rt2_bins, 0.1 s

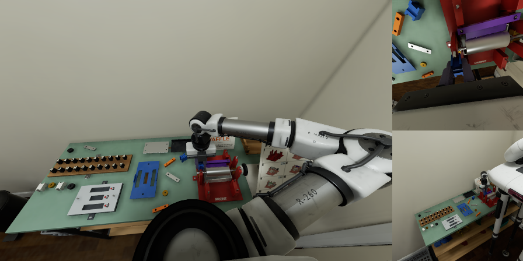R 526 -48 135, -16 0 -99, 0 -100 0, 21. Base. Camera 249 -6 656, 68 -5 -73, -8 -100 0

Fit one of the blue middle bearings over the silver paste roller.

0 128 128 121 128 128 128 230 128 128 128
